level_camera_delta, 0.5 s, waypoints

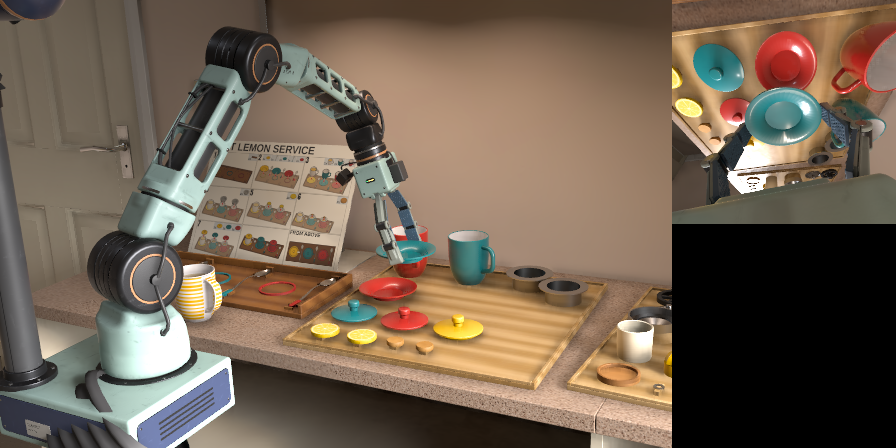R 104 494 1584, 29 95 -11, 36 0 93, 114. Base. Camera 1411, -2 27 96, 100 6 0

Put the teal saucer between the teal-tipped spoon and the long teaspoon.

R328513582499500500495 B500500500
